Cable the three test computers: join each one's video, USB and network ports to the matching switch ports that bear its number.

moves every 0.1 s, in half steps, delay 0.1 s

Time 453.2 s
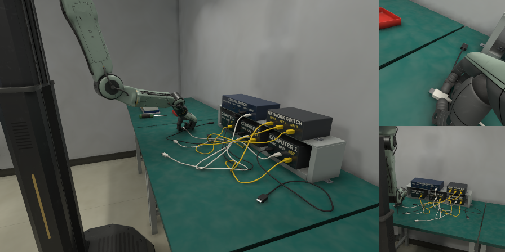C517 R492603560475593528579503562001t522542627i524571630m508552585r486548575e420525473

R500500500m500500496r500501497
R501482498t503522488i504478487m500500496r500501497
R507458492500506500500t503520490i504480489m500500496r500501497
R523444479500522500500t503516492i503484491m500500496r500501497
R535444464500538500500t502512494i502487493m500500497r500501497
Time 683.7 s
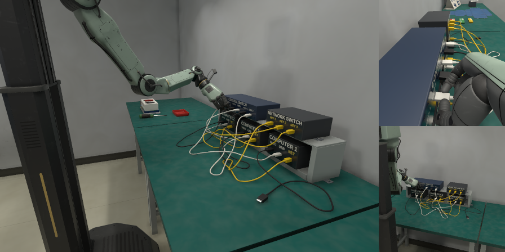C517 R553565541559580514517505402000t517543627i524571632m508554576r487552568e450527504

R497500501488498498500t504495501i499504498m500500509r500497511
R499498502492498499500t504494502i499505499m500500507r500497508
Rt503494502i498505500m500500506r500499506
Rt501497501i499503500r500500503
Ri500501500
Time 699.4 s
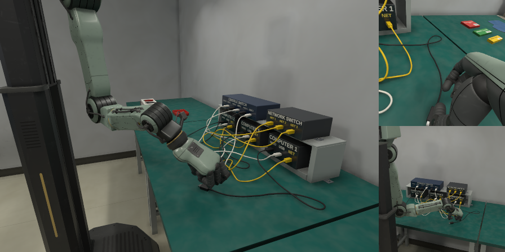C517 R518591401515593533586504450014t522533629i523580630m508552589r487549580e418544455

R509502493503434499500
R509502493503430499500
R508504495504430501500
R508504495504432501500
R510504497502436501500
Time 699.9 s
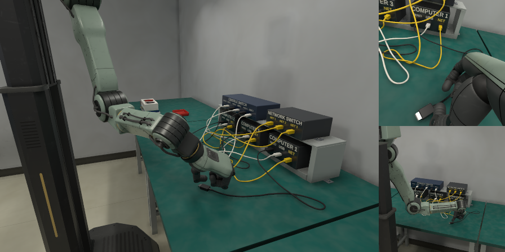C517 R519592399492592538599503513014t522533629i523580630m508552589r487549580e435538435

R510504497502440501500
R507502498501446503500
R505502498501450503500
R505502498502460501500
R504500499502470501500
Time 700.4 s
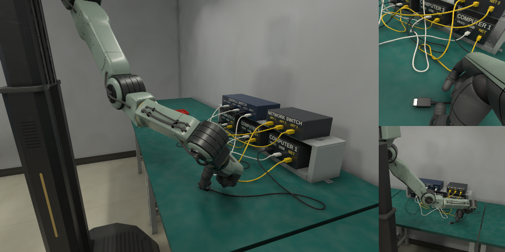C517 R521593398473591530579503562014t522533629i523580630m508552589r487549580e454523418

R502500501499482502500
hold
hold
R497500501500500500500
R493506506499494497500
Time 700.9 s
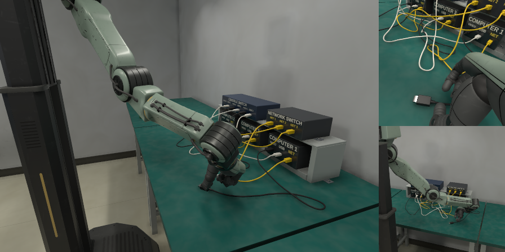C517 R521593398469591527571503570014t522533629i523580630m508552589r487549580e461517414

R490514511497488497500
R482522521495482496500
R478528526496480494500
R482532519497484497500
R492530510499492497500
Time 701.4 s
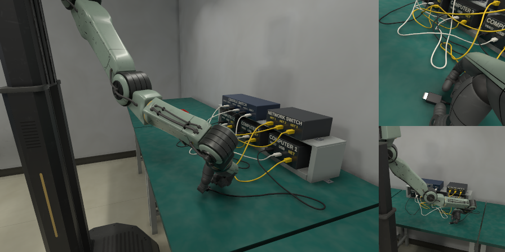C517 R517599402470593520561503579014t522533629i523580630m508552589r487549580e458520418

R499522504
R500516500
R500508500
hold
R498508499499500502500
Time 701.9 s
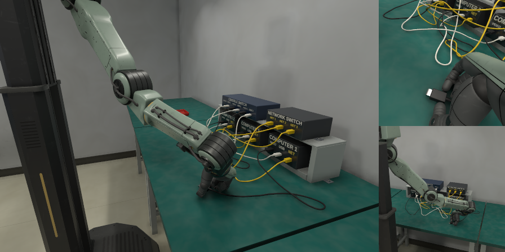C517 R516603403470594519559503580014t523533628i524579630m508552589r487549580e459520418

Ri499501501
hold
Rt499501500i499500501
Rt500505500i500496501
hold
hold
